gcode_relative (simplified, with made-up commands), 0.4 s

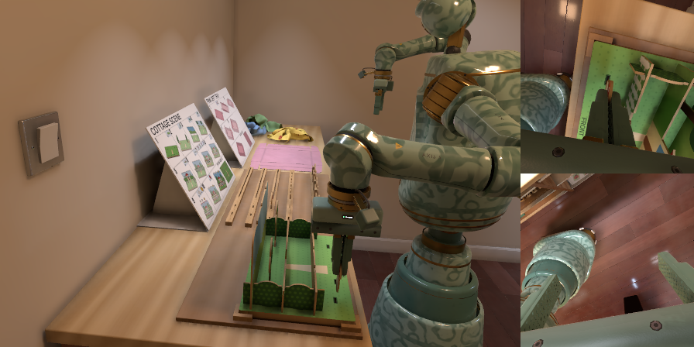R 284 -384 232, -1 0 -100, 0 -100 0, 110. L 224 623 98, 0 0 -100, 96 29 0, 2. Base. Camera 143 1210 461, 35 -88 -32, -92 -39 3

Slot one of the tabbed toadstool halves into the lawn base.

T2 G91 G1 X-0.4 Y0.6 Z-3.6 A0.0 B0.0 C0.0 S0.3
